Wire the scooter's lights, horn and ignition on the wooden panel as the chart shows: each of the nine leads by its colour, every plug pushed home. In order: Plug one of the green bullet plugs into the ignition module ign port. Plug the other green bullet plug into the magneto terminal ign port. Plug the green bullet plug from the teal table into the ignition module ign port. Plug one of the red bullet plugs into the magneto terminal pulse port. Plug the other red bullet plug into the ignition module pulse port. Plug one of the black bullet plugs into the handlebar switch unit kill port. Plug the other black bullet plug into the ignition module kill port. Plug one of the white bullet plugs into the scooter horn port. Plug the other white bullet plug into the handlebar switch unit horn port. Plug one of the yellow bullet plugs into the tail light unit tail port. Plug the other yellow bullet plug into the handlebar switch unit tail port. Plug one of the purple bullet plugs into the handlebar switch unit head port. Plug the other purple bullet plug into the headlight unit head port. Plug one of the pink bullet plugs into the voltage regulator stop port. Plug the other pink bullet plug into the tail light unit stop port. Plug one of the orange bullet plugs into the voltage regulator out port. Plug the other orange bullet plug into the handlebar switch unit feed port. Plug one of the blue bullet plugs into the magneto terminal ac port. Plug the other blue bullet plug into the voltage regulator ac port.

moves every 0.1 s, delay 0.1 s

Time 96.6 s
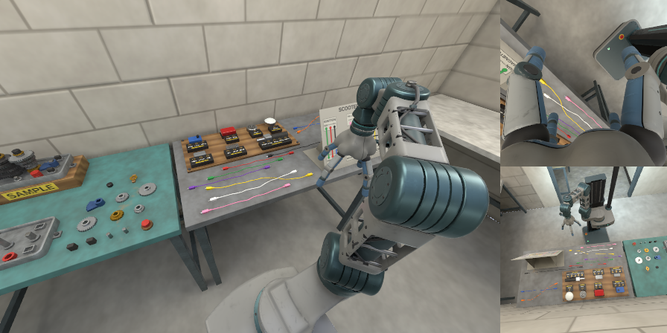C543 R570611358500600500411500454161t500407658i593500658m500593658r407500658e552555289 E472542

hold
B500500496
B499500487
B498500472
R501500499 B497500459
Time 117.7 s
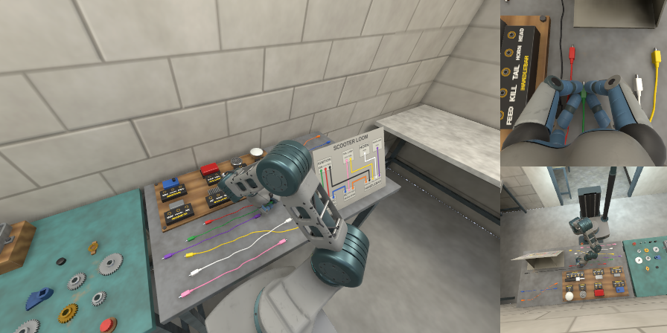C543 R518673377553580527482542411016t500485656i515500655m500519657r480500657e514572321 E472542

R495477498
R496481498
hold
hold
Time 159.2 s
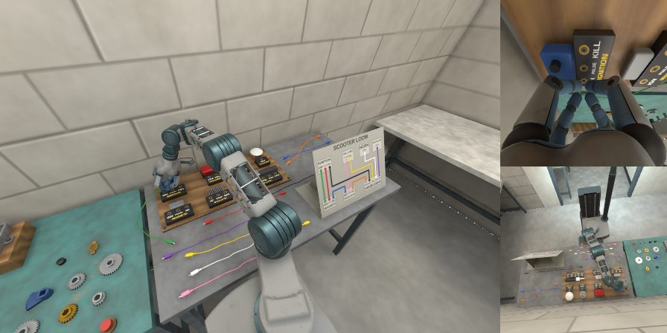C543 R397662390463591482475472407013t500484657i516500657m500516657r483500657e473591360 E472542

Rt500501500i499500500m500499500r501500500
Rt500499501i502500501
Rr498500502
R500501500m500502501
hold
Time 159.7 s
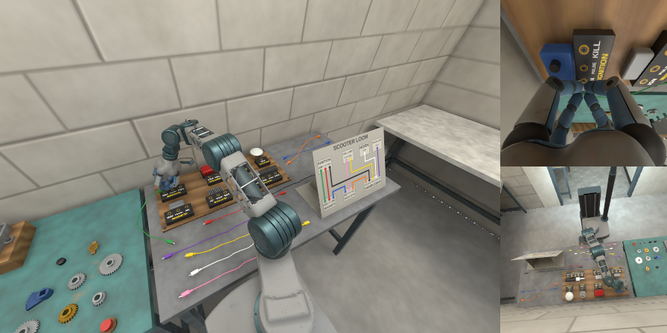C543 R397662390463591482475472407011t500485657i515500657m500515657r484500657e473591360 E472542

R500503500
R500505500
R500506500
R500506500
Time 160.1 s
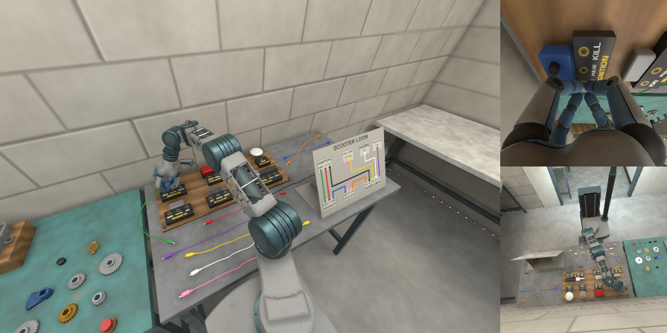C543 R397664390464591482475472407011t500485657i515500657m500515658r484500657e473591360 E472542

R500506500
R500507500
R500506500
hold
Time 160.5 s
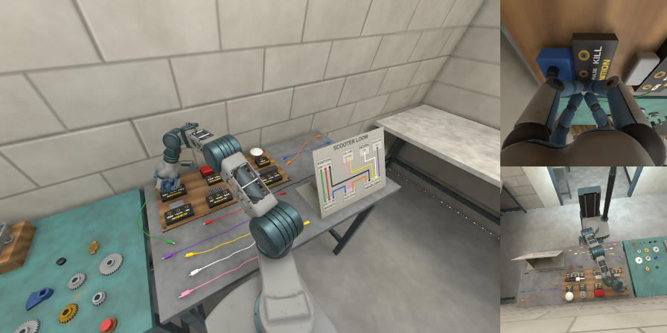C543 R397666390463591482475472407010t500486657i515500657m500515658r484500657e473592360 E472542

Rt500486501i510500500m500510500r489500500
R500503500t500484501r487500500
Rt500482502r486500500
Rt500483503i505500500m500504500r496500500
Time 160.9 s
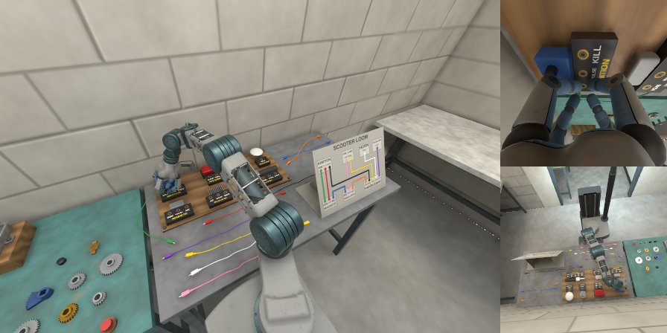C543 R397666389463591482476472407024t500481654i523500657m500524658r473500657e473592360 E472542

Rt500484504r501500500
Rt500487504i499500500m500499499r501500500
Rt500496503i493500498m500493497r506500498
Rt500502501i487500495m500487494r511500495
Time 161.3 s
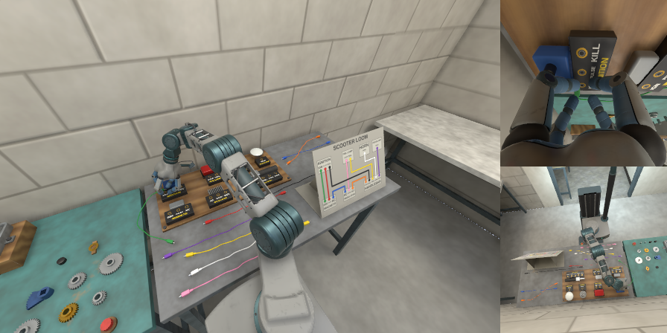C543 R397666389463591482476472407026t500479653i523500657m500523657r474500657e473592360 E472542

Rt500503500i486500494m500486494r513500494
Rt500502500
Rt500491505i511500504m500511505r493500504
R500501500t500489506
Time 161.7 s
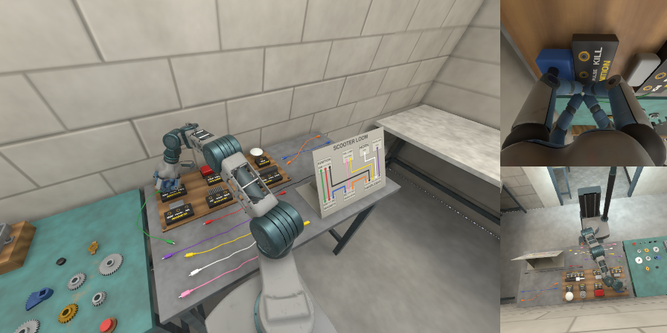C543 R397666390463591482475472407010t500484653i513500653m500513653r484500652e473592360 E472542

R500499500t500486507m500512505
R500499501t500485506
R500498502t500485506
R500496503t500485505
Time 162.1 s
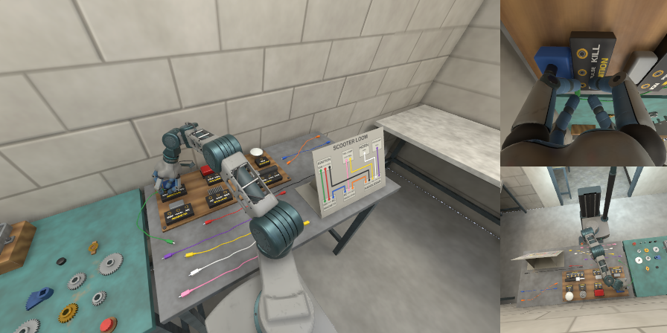C543 R397665389463591482475472407027t500478657i525500657m500525658r475500657e473591360 E472542

R500494503t500486504
R500492503t500487503
R505489504
R513486508t500495501
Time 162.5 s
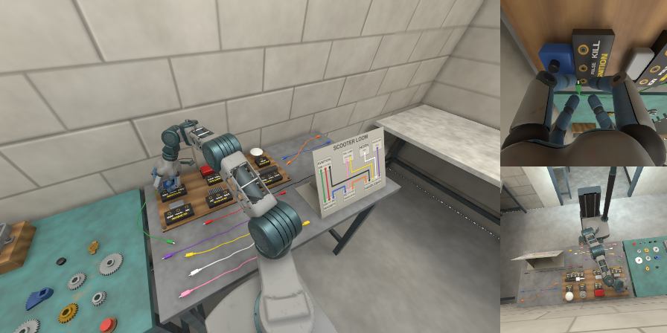C543 R398661390464591482475472407041t500465660i525500657m500525658r475500657e474590360 E472542

R521482511t500507498
R528477515t500510497
R530476515
R530476515
